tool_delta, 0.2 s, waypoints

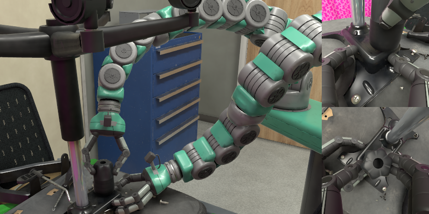R -141 444 783, -4 86 -51, -98 -13 -14, 39, tips 0 -29 145, 12 28 146, -12 27 146. L -110 518 773, -91 29 -30, -31 0 95, 56, tips 0 30 145, 12 -38 147, -12 -46 146. Camera 1281, 0 33 94, 100 -1 0

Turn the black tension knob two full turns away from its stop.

R500501499498500504485t500531487i500474491m500475491 L500502501499500500485t500499500i500505500m500506500
